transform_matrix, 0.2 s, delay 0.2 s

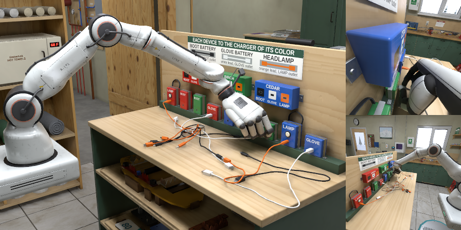R 787 -360 47, 44 -7 -89, -14 -99 0, 0, tips 23 51 154, 26 80 157, 9 64 89, -14 62 79, -31 59 72. Base. Camera -276 -1300 570, 55 78 -30, 81 -58 -2
matrix: 0.884 -0.145 0.445 0.787 -0.128 -0.989 -0.068 -0.360 0.450 0.004 -0.893 0.047; gripper: 0.000; thumb: 0.023 0.051 0.154; index: 0.026 0.080 0.157; middle: 0.009 0.064 0.089; ring: -0.014 0.062 0.079; little: -0.031 0.059 0.072
base: 0.000 0.000 0.000

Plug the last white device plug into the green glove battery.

matrix: 0.882 -0.156 0.444 0.795 -0.147 -0.988 -0.054 -0.359 0.447 -0.018 -0.894 0.046; thumb: 0.030 0.081 0.136; index: 0.033 0.050 0.136; ring: -0.014 0.062 0.078; little: -0.031 0.060 0.072
